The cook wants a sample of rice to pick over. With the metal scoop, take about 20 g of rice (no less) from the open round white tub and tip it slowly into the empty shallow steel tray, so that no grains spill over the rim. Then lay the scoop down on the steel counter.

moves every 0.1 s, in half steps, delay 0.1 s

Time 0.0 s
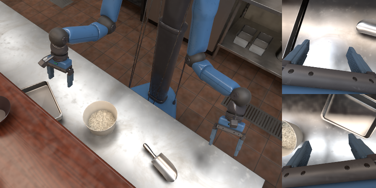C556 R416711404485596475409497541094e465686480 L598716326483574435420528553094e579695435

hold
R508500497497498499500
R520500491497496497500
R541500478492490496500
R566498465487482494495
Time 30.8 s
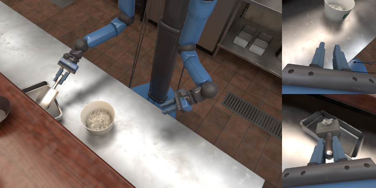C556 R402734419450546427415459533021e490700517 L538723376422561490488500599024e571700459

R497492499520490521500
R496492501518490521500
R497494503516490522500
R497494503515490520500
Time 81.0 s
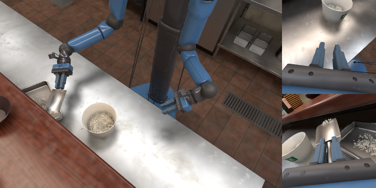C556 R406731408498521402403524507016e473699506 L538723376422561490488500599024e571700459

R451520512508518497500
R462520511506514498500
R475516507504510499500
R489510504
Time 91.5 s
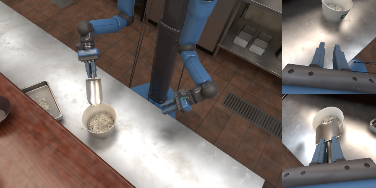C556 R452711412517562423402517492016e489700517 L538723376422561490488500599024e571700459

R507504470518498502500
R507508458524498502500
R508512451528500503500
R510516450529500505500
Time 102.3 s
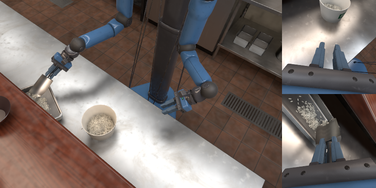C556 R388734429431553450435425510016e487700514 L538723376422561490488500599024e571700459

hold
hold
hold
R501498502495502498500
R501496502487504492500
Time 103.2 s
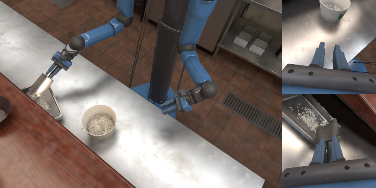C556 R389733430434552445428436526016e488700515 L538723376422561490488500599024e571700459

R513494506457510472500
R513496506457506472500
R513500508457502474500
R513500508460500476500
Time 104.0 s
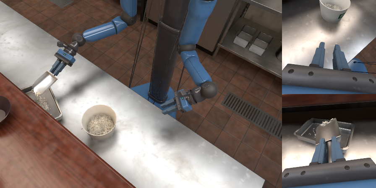C556 R395732433449534421415494553016e494700518 L538723376422561490488500599024e571700459

R555478481472478486500
R568474470475472489500
R579476460483470493500
R588482455490470495500
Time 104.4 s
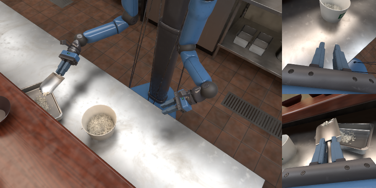C556 R406728429465520408408514538016e496700519 L538723376422561490488500599024e571700459

R591488452497472497500
R591492450499476498500
R589492451502480499500
R589492451502480499500
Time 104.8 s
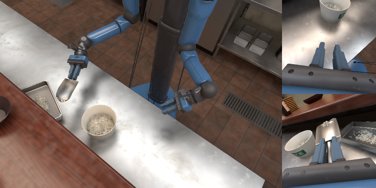C556 R425725418485517403403518518016e498700522 L538723376422561490488500599024e571700459

R584492450503478501500
R581492447504478501500
R574488445509478501500
R567484448514476504500
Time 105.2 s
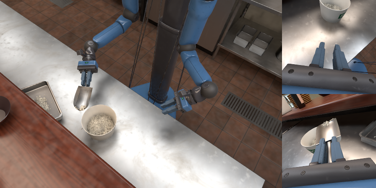C556 R444724407500520402402517503016e496700524 L538723376422561490488500599024e571700459

R552480455521478512500
R540478461525482519500
R529478469527486523500
R523478473525490525500
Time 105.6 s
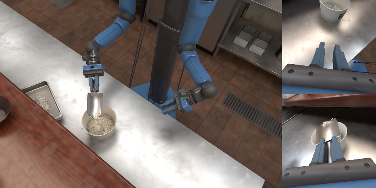C556 R456720397513535407401510490016e491700519 L538723376422561490488500599024e571700459

R514480480523492530500
R510482486522492535500
R507484489520492535500
R505486490517490538500
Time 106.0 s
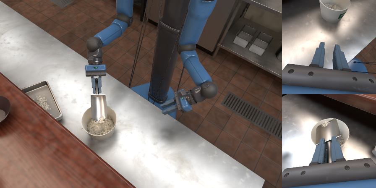C556 R460716392509555417402490483016e487700512 L538723376422561490488500599024e571700459

R504490492515488539500
R502492493515486539500
R502496493514482542500
R504496494512480542500
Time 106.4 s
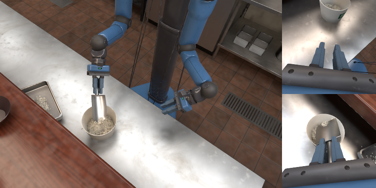C556 R461714390498566425411465472016e485700507 L538723376422561490488500599024e571700459

R503500497510478541500
R503500497508478542500
R501502497508476542500
R501502497507474540500
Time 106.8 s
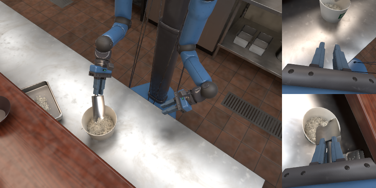C556 R461714389487570430432443455016e485700504 L538723376422561490488500599024e571700459

R500504500507474538500
R500504500505472539500
R499506503503470539500
R495506504502470537500
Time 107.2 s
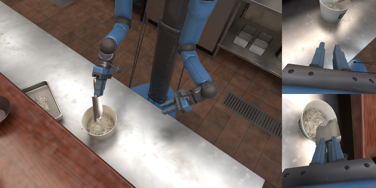C556 R461715389480569430463429440016e486700504 L538723376422561490488500599024e571700459

R496506506502472535500
R496504506500476532500
R497504503499482522500
R497502503498488513500
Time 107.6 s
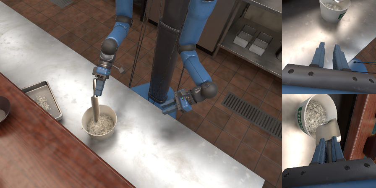C556 R460717390478564427496424435016e487700509 L538723376422561490488500599024e571700459

hold
hold
R500498500500500500500
hold
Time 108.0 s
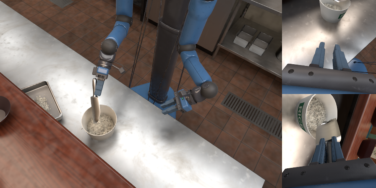C556 R460717390478562425504424435016e487700510 L538723376422561490488500599024e571700459

hold
hold
hold
hold
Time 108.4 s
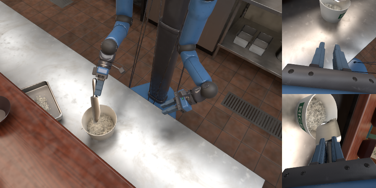C556 R460717390478563425504424435016e487700510 L538723376422561490488500599024e571700459

hold
R500496500498504494500
R502492499497510486500
R501486502495520474500
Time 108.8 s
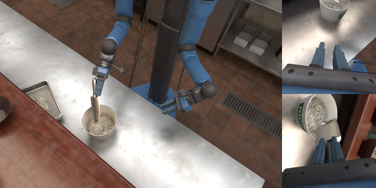C556 R460717390478563425502424435016e487700510 L538723376422561490488500599024e571700459

R502482506492526463500
R501480510490528457500
R500482513490530453500
R498486513492528452500
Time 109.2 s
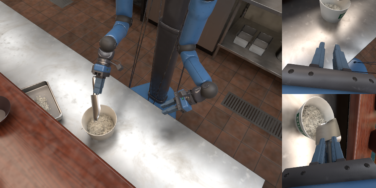C556 R460713391481564425471424442016e487700509 L538723376422561490488500599024e571700459

R497488516492526452500
R496492520491524450500
R496492525490522451500
R496496531490520451500
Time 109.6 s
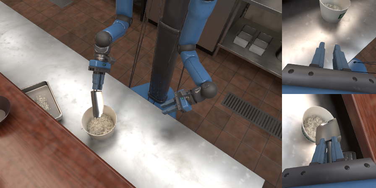C556 R460711394490565424434439456016e487700511 L538723376422561490488500599024e571700459

R495502535490516451500
R485510543490512453500
R474516553491508455500
R463518559491504461500
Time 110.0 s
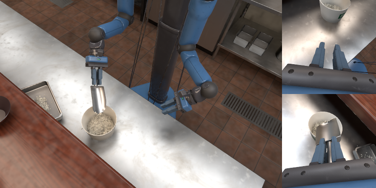C556 R458711402504560420411466469016e489700518 L538723376422561490488500599024e571700459

R457518561493502467500
R456520562492502471500
R457524561491500474500
R464536555490500476500
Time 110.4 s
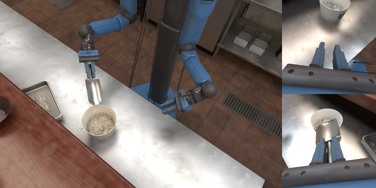C556 R449716416518551416404489473016e494700521 L538723376422561490488500599024e571700459

R471552546488500479500
R482566534490500484500
R487574523492502490500
R493576515494502494500
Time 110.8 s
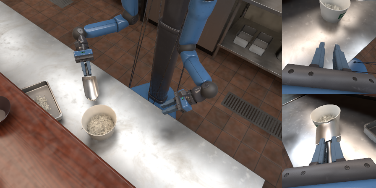C556 R443726426526540412404503473016e496700520 L538723376422561490488500599024e571700459

R497576510494500496500
R498570507
R499564504497500499500
R501552502
